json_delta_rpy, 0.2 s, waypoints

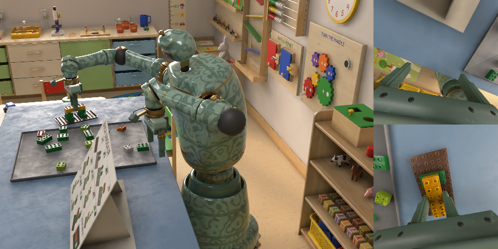R 566 -418 67, 0 0 -100, 15 -99 0, 31. L 392 300 164, 0 0 -100, 0 -100 0, 110. Base. Camera 818 1598 893, -35 -83 -43, -92 39 0

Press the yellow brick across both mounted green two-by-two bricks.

{"right": {"position": {"x": -0.2, "y": -1.2, "z": -19.5}, "rotation": {"roll": 0.1, "pitch": 0.3, "yaw": 0.0}, "grip": 0.00}, "left": {"position": {"x": 1.4, "y": -0.9, "z": -0.4}, "rotation": {"roll": 0.1, "pitch": 0.1, "yaw": 0.0}}}
